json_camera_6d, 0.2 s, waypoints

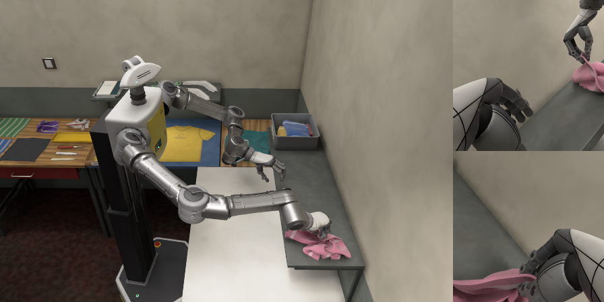R 354 318 1356, 18 72 67, 88 -42 21, 0, tips 18 46 133, 28 57 136, 6 58 136, -11 52 132. L 216 127 1581, 46 80 37, -80 20 56, 61, tips 12 -12 134, 25 -90 135, 7 -90 135, -11 -90 131. Base. Camera 1485, 0 -80 -61
{"right": {"position": [0.354, 0.318, 1.356], "rotation": [-0.434, -0.554, 0.711, 0.882, -0.421, 0.211], "gripper": 0.000, "thumb": [0.018, 0.046, 0.133], "index": [0.028, 0.057, 0.136], "middle": [0.006, 0.058, 0.136], "ring": [-0.011, 0.052, 0.132]}, "left": {"position": [0.216, 0.127, 1.581], "rotation": [-0.377, 0.562, -0.736, -0.801, 0.201, 0.564], "gripper": 0.061, "thumb": [0.012, -0.012, 0.134], "index": [0.025, -0.090, 0.135], "middle": [0.007, -0.090, 0.135], "ring": [-0.011, -0.090, 0.131]}, "base": [0.000, 0.000, 0.000]}

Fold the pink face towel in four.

{"right": {"position": [0.353, 0.318, 1.352], "rotation": [-0.427, -0.551, 0.717, 0.886, -0.414, 0.209], "gripper": 0.000, "thumb": [0.021, 0.074, 0.119], "index": [0.021, 0.040, 0.127], "middle": [0.006, 0.048, 0.131], "ring": [-0.011, 0.053, 0.132]}, "left": {"position": [0.217, 0.128, 1.579], "rotation": [-0.377, 0.562, -0.736, -0.801, 0.201, 0.564], "gripper": 0.062, "thumb": [0.013, -0.012, 0.134], "index": [0.025, -0.090, 0.135], "middle": [0.007, -0.090, 0.135], "ring": [-0.011, -0.090, 0.131]}, "base": [0.000, 0.000, 0.000]}
